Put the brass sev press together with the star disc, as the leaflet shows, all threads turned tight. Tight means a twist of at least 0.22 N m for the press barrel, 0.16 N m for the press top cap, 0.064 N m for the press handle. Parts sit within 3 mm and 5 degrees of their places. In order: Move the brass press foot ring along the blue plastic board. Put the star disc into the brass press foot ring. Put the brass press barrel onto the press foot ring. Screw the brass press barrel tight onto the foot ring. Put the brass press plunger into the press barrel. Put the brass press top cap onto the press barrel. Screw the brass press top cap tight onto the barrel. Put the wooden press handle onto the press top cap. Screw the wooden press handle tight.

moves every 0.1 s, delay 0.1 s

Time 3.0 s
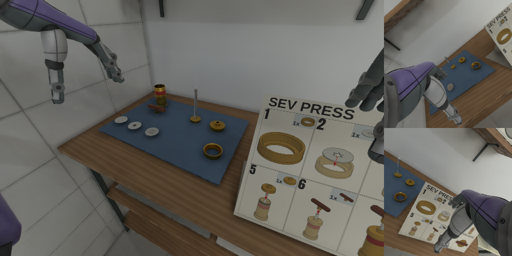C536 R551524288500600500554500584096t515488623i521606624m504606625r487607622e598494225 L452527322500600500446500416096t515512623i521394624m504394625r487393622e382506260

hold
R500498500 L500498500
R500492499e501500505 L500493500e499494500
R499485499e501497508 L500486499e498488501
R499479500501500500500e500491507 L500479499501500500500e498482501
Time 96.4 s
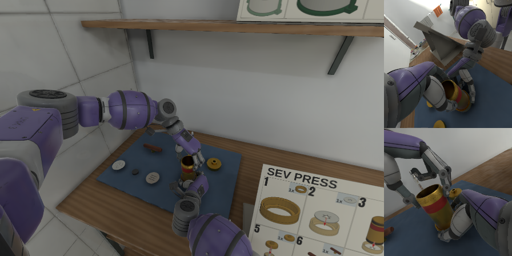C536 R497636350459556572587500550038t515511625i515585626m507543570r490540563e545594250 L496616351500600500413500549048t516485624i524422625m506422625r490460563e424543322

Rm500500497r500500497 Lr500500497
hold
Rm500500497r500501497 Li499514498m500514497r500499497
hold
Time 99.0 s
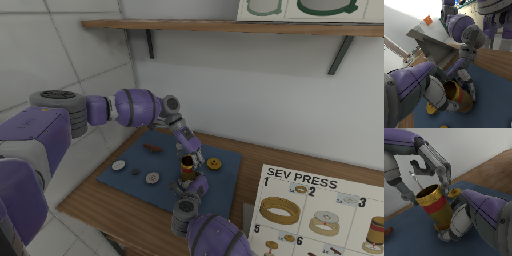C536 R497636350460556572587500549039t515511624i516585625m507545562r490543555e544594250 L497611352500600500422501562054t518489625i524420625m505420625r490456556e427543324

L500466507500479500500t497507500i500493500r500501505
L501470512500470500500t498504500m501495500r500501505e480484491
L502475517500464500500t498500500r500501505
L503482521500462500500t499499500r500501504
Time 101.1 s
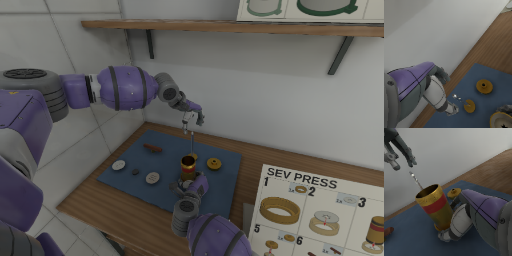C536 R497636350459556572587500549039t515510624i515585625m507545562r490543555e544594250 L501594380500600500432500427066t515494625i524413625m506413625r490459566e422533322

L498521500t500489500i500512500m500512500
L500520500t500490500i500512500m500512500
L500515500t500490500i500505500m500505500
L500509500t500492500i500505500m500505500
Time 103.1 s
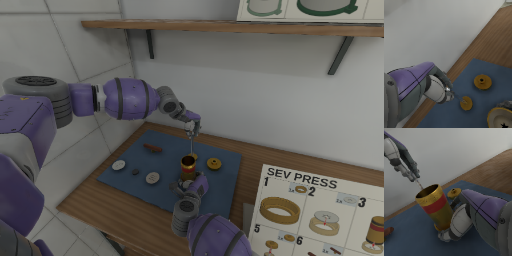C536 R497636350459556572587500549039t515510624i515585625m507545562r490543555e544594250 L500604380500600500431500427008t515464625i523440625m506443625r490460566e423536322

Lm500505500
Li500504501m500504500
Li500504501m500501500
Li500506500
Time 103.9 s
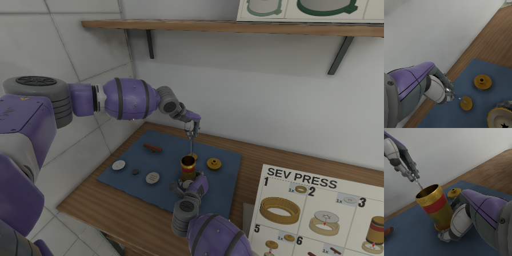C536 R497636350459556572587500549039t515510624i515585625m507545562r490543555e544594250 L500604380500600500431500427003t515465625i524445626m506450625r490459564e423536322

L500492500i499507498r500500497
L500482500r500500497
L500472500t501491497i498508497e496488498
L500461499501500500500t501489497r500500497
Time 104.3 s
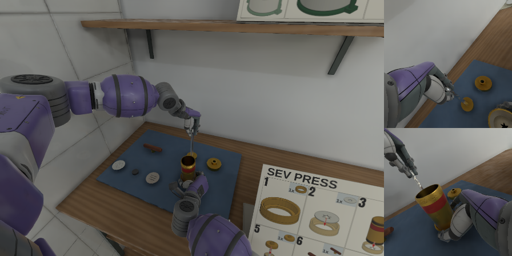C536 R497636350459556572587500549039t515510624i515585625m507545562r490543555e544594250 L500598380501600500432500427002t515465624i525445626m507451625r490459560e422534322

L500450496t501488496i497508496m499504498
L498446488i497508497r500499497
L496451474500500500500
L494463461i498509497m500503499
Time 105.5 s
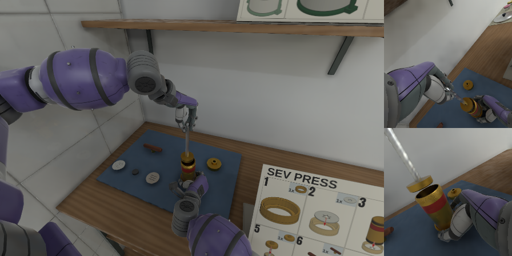C536 R497636350459556572587500549039t515510625i515585625m507545562r490543555e544594250 L496574351502600501432502427000t515464624i524444626m506452624r490458556e406530311

L501501500
L500500500
hold
L500499500
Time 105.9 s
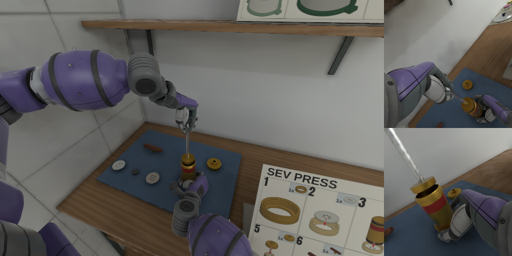C536 R497636350459556572587500549040t515510625i515585625m507545562r490543555e544594250 L496574351502600501432502427000t515464624i524444626m506452625r490457555e406530311

hold
hold
L500500501
L500501502
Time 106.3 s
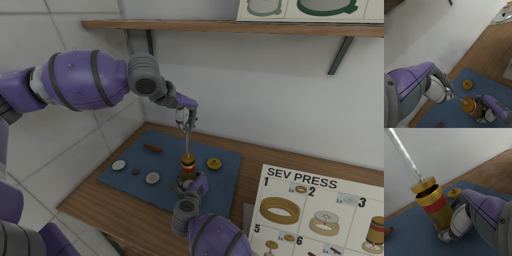C536 R497636350459556572587500549039t515510625i515585625m507545562r490543555e544594250 L496574352502600501432502427000t515464624i524444626m506452625r490457555e406530311

L500503502
L500504501
L500505500
L500505500
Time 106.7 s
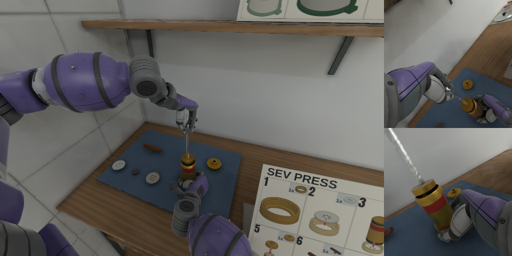C536 R497636350459556572587500549040t515510625i515585625m507545562r490543555e544594250 L496576352502600501432502427000t515464624i524444626m506452625r490457555e406530311

L500505500
L500504500
L500503500
hold
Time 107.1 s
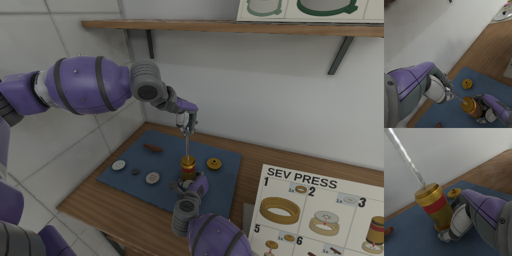C536 R497636350459556572587500549039t515510625i515585625m507545562r490543555e544594250 L496578352502600501432502427000t515464624i524444626m506452625r490457555e406531311

hold
Li497511496m500500499
hold
L500503499
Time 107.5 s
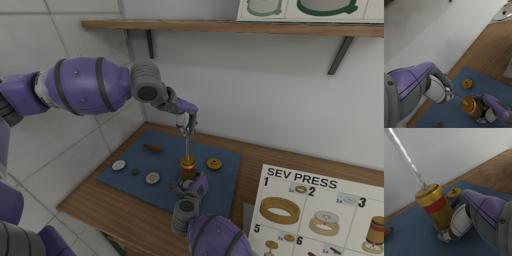C536 R497636350459556572587500549040t515510625i515585625m507545562r490543555e544594250 L496579352502600501432502427000t515464624i524444626m506452624r490457555e406531311

L500510499
L500520498t501490497i498510496e502501501
L501528498e501502501
L501533499
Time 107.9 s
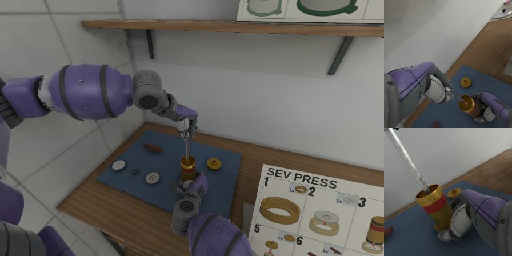C536 R497636350459556572587500549040t515510625i515585625m507545562r490543555e544594250 L496586352502600501432502427001t515464624i524444626m506452624r490457555e407532311

L500536499
L500531500
Rt499528495 L500523500i498512496m500500501
L500515500
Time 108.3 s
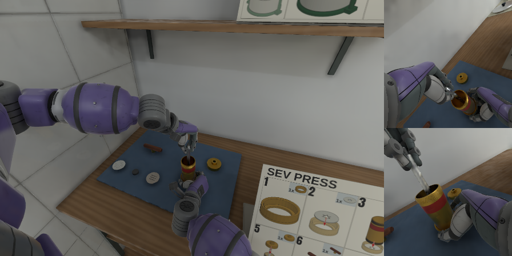C536 R497636350459556572587500549040t515510625i515585625m507545562r490543555e544594250 L496600352502600501432502427000t515463624i524444626m506452624r490457555e408535313

L500510499
L500505500
hold
Lt503489496m500501499
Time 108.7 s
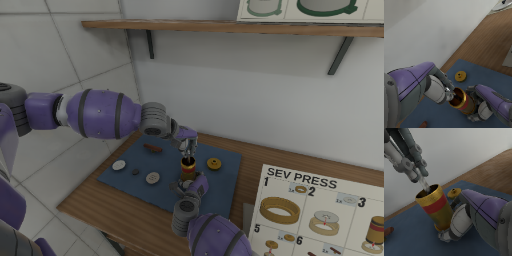C536 R497636350459556572587500549039t515510624i515585625m507545562r490543555e544594250 L496603352502600501432502427000t514464624i525446626m506451625r490457555e409536313

hold
hold
L500500500t502494499i498505498m500501500
Lt500500501i500501500m500500501
Lt500501500i500499500m500499500
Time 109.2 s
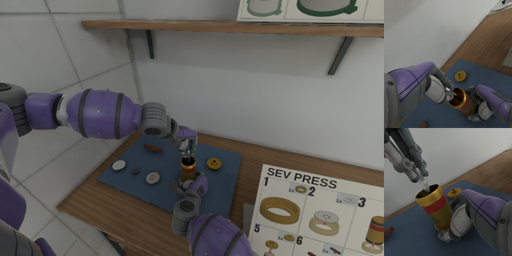C536 R497636350459556572587500549039t515510624i515585625m507545562r490543555e544594250 L496603352502600501432502427001t514464624i525446626m506451625r490457555e409536313

Lt500501500i500498500m500498500
Lt500502500i500498500m500497500
L500498500500499500500t500503499i500498499m500496500
L500490500500500500500t501508500i500490500m500484501r500502504
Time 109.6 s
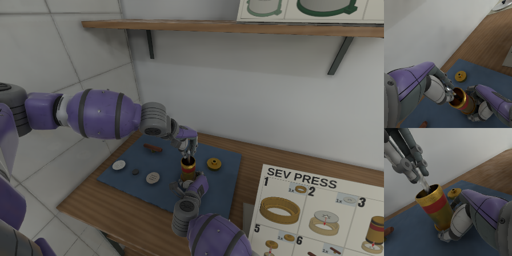C536 R497636350459556572587500549039t515511624i515585625m507545562r490543555e544594250 L496603352502600501432502427006t514467624i525443626m506448625r490457555e409536313

L500479500500500500500t501512500i499486500m500478501r500503506
L500466500500497500500t501516500i499485499m500481499r500502508
L503462502500493500500t500517500i499484499m500483499
L516480509500489500500t500518500i499483500m500484500r500500504e520491515
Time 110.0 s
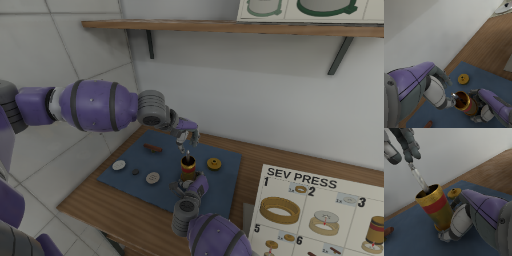C536 R497636350459556572587500549039t515511624i515585625m507545562r490543555e544594250 L497590352502600502435502424043t515484624i524426625m506425625r490459563e408533312

L530506517499484501500t500518500i499482500m500483500
L537527522499480501500t501516500i500484500m500484500r500500502
L538538522500478500500t501509500
L536543521500478500500t500502500
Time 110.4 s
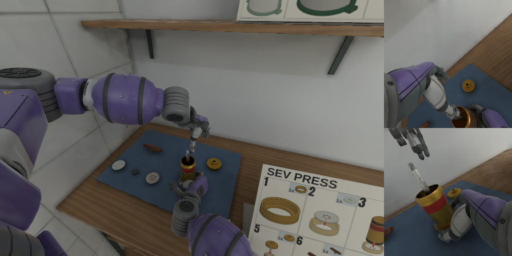C536 R497636350459556572587500549039t515511624i515585625m507545562r490543555e544594250 L510598360501600500458501409084t515504625i524405625m506405625r490460566e426534324

L535545520500478500500i500499500e559519519
L530545517500480500500e554521512
L525545514500483500500e548524507
L515539509500487500500e534523502
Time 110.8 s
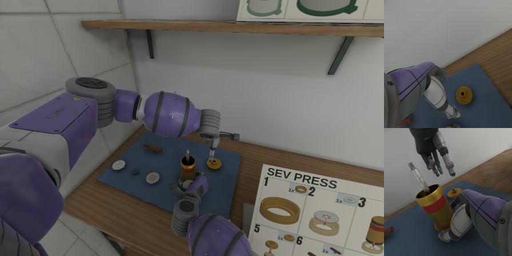C536 R497636350459556572587500549039t515511624i515585625m507545562r490543555e544594250 L523616367500600500485500401084t515503625i524404625m506403625r490459566e449542330

L507531504500492500500e520518500
L502520502501495500500e511511499
L500513500
L500506500
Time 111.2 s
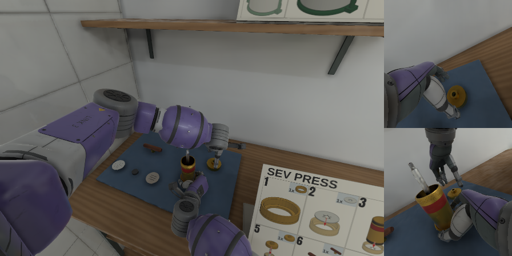C536 R497635350459556572587500549039t515511624i515585625m507545562r490543555e544594250 L525625368500600500494500400084t515503625i524404625m506403625r490459566e454547329

L500504500500500500500
L500503500
hold
hold
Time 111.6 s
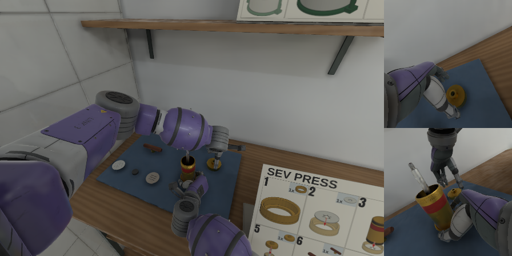C536 R497635350459556572587500549039t515511624i515585625m507545562r490543555e544594250 L525627368500600500494500400084t515503625i524404625m506403625r490459566e455548329

hold
L500508501t500496500i500505500m500505500
L500515502
L500519501
L500517501t500498500
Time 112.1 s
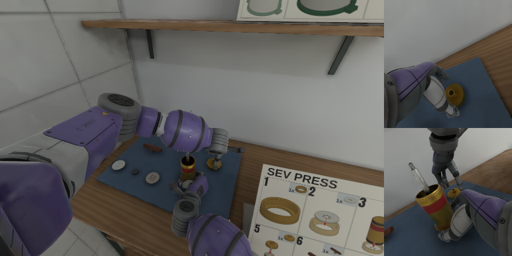C536 R497635350459556572587500549039t515511624i515585625m507545562r490543555e544594250 L525631369500600500494500400076t515499625i524408625m506408625r490459566e456551329

L500512500t500492500i500504500m500505500r500500498
L500508500t500500499i500501500m500501500r500501500
L500505500t500501500i500499500
Li500498500r500500501
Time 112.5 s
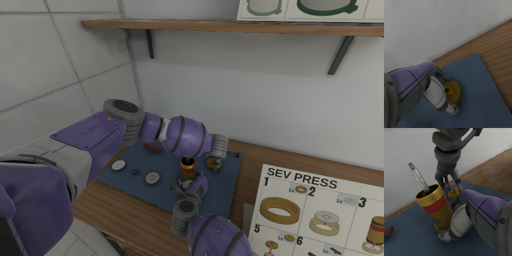C536 R497635350459556572587500549039t515511624i515585625m507545562r490543555e544594250 L525635369500600500494500400068t515494625i524411625m506411625r490460565e457553328

L500501501
hold
hold
hold
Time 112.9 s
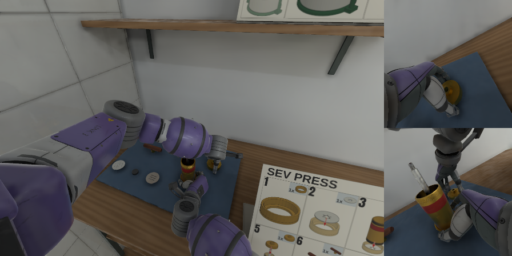C536 R497635350459556572587500549039t515511624i515585625m507545562r490543555e544594250 L525636369500600500494500400073t515498625i524409625m506409625r490460566e457554328

Lt500496500i500505500m500506500
Lt500491500i500511500m500511500
L500500500t500490500i500512500m500511500
Rt501527495 Lt500491500i500505500m501500500
Lt500495500i499501500m500501500r500500499
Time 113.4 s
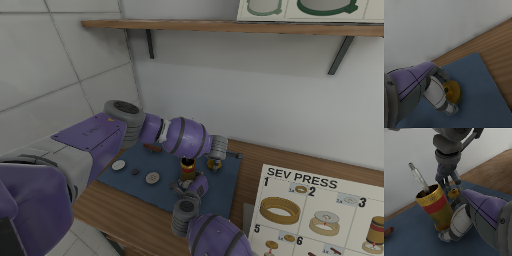C536 R497635350459556572587500549039t515511624i515585625m507545562r490543555e544594250 L525636369500600500494500400061t515493625i524417626m506417625r490460566e457553328

Lt501487499i499504500m500505499r500500497
Lt502481498i499509499m500510498
Lm500510498r500500497
L500497500500499500500t501480498i499512499m500512498r500500497
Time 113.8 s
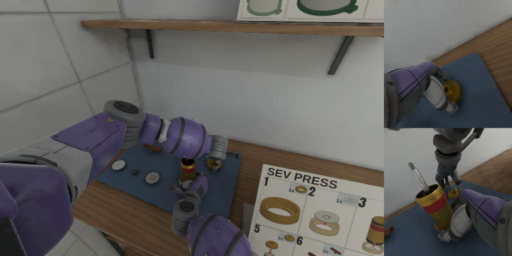C536 R497635350459556572587500549039t515511624i515585625m507545562r490543555e544594250 L525636369500600500494500400059t515491625i524416625m506417625r490460563e457554328

L500492500m500512498
L501484500500496500500r500500497
L500475500500493500500e500486503
L500464500500487500500r500499497e502482504
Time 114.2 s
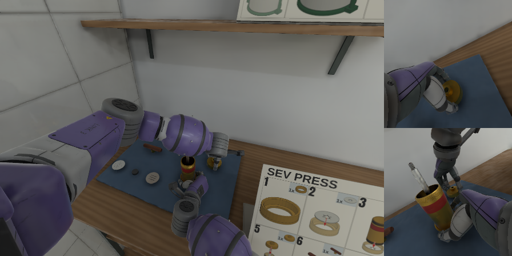C536 R497635350459556572587499549039t515510624i515585625m507545562r490543555e544594250 L525630368500600500500500400059t515491625i524417625m506417625r490460559e457551329

L500454500500481500500e506479504
L497448497499475500500e508479503
L491444495499469500500r500499498e508478503
L483446490500466500500e504479502
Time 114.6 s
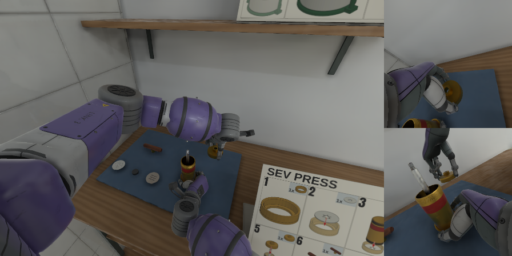C536 R497636350459556572587499549040t515510624i515584625m507545562r490543555e544594250 L524612368501600500527500404059t515491625i524417625m506417625r490459557e458544330

L474451484500465501500e498482502
L466456480499464501500e492479501
L460464477499465501500e486473500
L459474476500469501500e481470499
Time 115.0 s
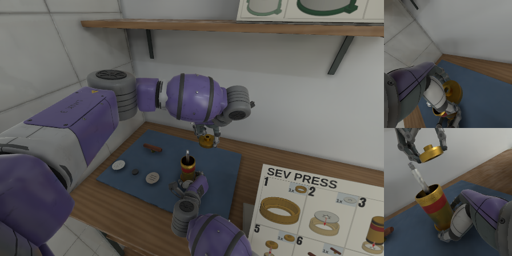C536 R497636350459556572587499549040t515510624i515585625m507545562r490543555e544594250 L510591360501600500575500434059t515491625i524417625m506418625r490458556e455533331

L459490475499474501500e479475497
L466505480499480501500e483483497
L481516489499487500500e494491498
L493521495499493500500e503500501
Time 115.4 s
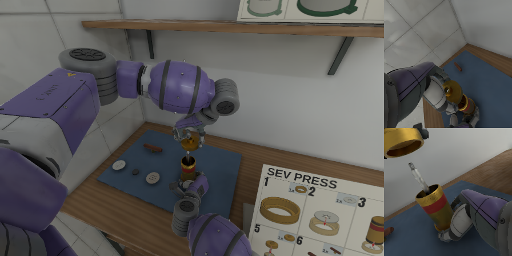C536 R497636350460556572587499549039t515510624i515585625m507545562r490543555e545594250 L497592352501600500591500458059t515491625i524417625m506418625r490458556e449526330

L498514499e504501501
L499508500
L500503500
hold
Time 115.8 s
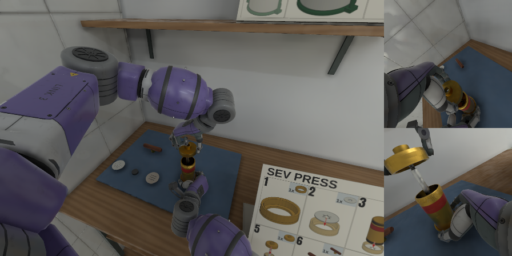C536 R497636350460556572587499549039t515510624i515585625m507545562r490543555e544594250 L496596352501600500592500460059t515491625i524417625m506418625r490458556e450526330

L500501500
hold
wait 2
L500501500
L499502500
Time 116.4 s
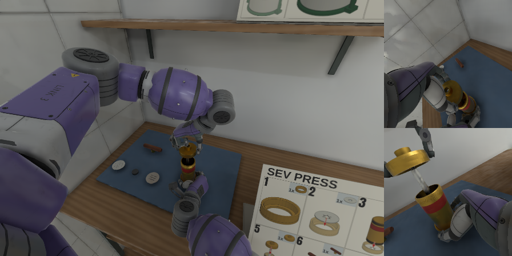C536 R497636350459556572587499549039t515510624i515585625m507545562r490543555e544594250 L496596352500600500592500460059t515491625i524417625m506418625r490458556e450526330

L499504499
L499505499
L500505500
L500505500
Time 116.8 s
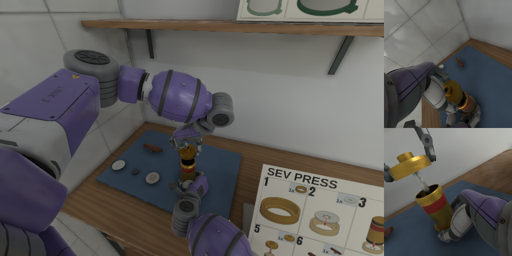C536 R497636350459556572587499549039t515510624i515585625m507545562r490543555e544594250 L496599351501600500592500460059t515491625i524417625m506418625r490458556e450527330

L500505500
L500506500
L500505500
L500505500500499500500
